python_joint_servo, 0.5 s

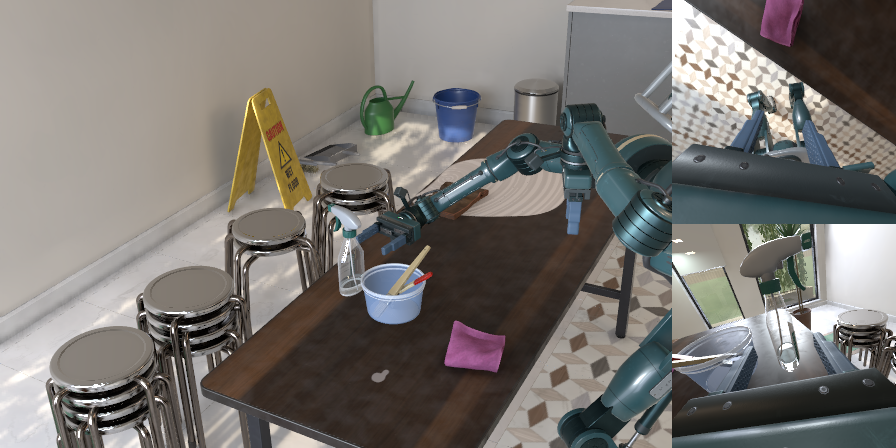R joints 72 69 -112 54 40 55 -130, 578 -510 843, 86 51 -8, 51 -86 1, 78. L joints 116 2 -75 97 -62 100 -104, 288 -72 1066, -1 -2 -100, -43 -90 2, 55. Torso joints 294. Camera 1037 1210 1800, -19 -87 -45, -97 23 -5
right.servo_j([1.264, 1.204, -1.956, 0.940, 0.704, 0.969, -2.264])
right.gripper.move(0.078)
left.servo_j([2.017, 0.039, -1.310, 1.695, -1.081, 1.749, -1.820])
left.gripper.move(0.055)
torso.move(0.294)

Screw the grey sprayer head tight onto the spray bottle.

right.servo_j([1.336, 1.269, -2.040, 0.977, 0.700, 1.005, -2.252])
